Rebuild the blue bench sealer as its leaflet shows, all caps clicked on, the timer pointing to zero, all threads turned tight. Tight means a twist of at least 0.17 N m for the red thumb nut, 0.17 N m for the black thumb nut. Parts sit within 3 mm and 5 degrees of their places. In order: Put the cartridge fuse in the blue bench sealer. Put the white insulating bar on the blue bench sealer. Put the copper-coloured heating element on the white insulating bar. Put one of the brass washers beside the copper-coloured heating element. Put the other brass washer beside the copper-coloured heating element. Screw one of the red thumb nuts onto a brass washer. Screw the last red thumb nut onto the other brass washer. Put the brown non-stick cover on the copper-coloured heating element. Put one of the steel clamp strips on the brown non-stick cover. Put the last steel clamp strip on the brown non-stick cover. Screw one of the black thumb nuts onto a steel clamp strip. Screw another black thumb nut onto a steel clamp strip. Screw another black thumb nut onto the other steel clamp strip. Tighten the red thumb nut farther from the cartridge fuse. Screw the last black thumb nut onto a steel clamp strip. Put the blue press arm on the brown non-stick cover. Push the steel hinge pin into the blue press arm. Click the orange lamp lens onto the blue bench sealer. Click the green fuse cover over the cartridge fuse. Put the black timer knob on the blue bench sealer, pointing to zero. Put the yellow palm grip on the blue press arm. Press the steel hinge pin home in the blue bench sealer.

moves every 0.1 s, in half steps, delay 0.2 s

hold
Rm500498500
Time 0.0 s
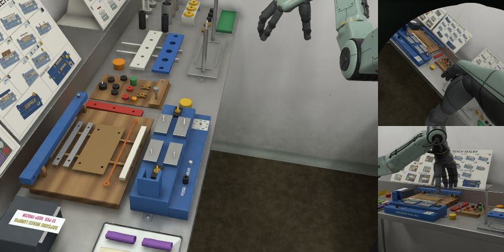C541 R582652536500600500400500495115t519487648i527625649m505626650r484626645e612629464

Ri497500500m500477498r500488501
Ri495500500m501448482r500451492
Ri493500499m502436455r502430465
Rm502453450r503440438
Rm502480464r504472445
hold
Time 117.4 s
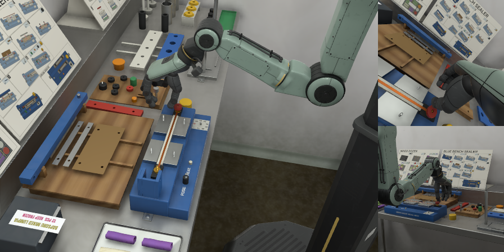C541 R489691499500600500402500519032t524532648i531583650m508583649r487548580e600659480

R536502478t499494501
R522502463t501492501
R497500458t504492502
R476500463t507496501
R459500478t507501501
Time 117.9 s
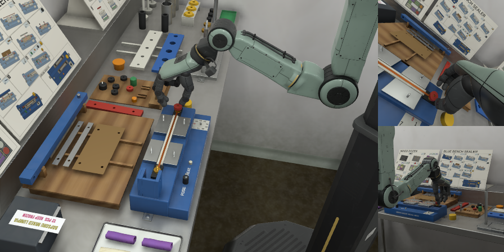C541 R497691499500600500402500519032t514532648i531583650m508583649r487548580e609659479

R454500499t506506500
R460500523t503509499
R476500537t499510499
R501498540t495509499
R522500534t494503499
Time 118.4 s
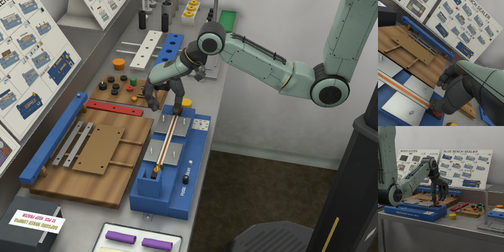C541 R490692495501600500402501519041t527523650i531583650m508583649r487548580e601659480

R538500516t495500500
R542498495t496498500
R533500476t498494501
R520502463t501493501
R497502460t504492501
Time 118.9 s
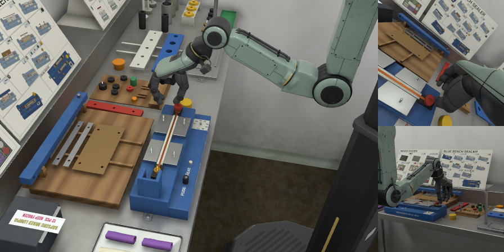C541 R495691501500600500402500520028t518536647i531583650m508583649r487548580e605659479

R476502463t508496501
R459500478t509500501
R452500499t508506500
R458500521t503510499
R476498537t499511499
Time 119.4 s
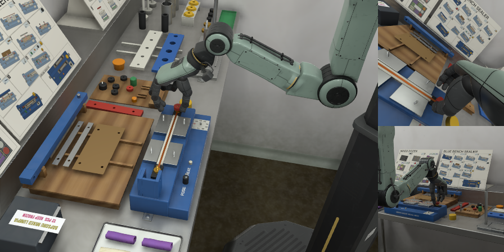C541 R494692493500600500402500519045t520519649i531583650m508583649r487548580e605659479

R501498540t495509499
R524500533t495504500
R538500514t496499500
R540498493t498497500
R533500476t499493501
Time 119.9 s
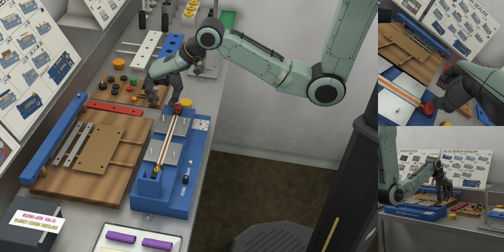C541 R491692501500600500402500519032t522533648i531583650m508583649r487548580e601659480

R522502465t501491501
R511502473t505492502
Rt507495501
Rt505499501
Rt501502500
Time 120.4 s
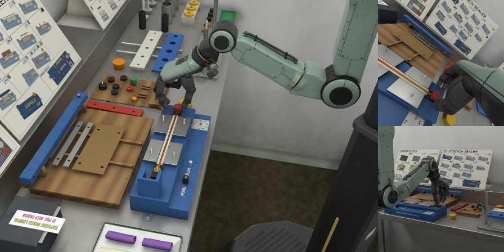C541 R498692497500600500402500519037t516527649i531583650m508583649r487548580e609659478

Rt499503499
Rt499504499
R493500491
R479500478t499504499
R465498480
